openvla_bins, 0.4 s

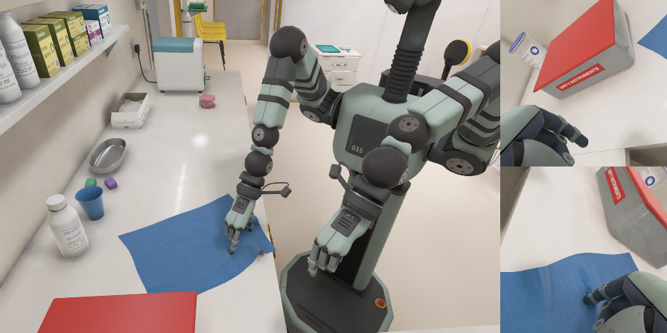R -23 188 787, -4 83 56, -50 47 -73, 54, tips 13 -6 104, 13 84 105, 5 37 62, -9 34 56. L 136 175 562, -4 82 58, 73 -37 57, 33, tips 13 -8 104, 12 -71 105, 5 -36 62, -9 -34 56. Camera 610, 4 -83 -56

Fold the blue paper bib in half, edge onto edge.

136 109 155 129 95 106 146 128 135 130 128 123 129 128 128 128 128 128 127 128 128 128 128 128 128 104 128 128 128 128 128 128 128 128 128 128 128 128
